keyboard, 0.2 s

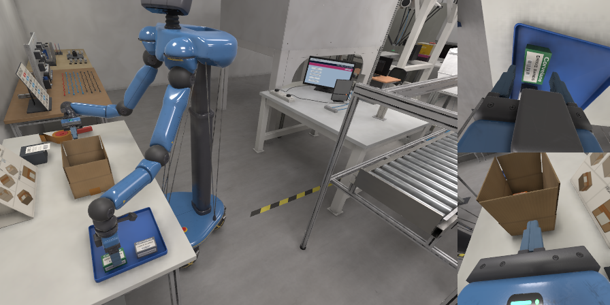R -825 706 1198, 46 47 -75, -85 0 -53, 0. L -371 809 554, 0 100 0, -53 -1 85, 72. Base. Camera 870, 3 53 85, 100 -6 0

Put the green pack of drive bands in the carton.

L> a1 f22
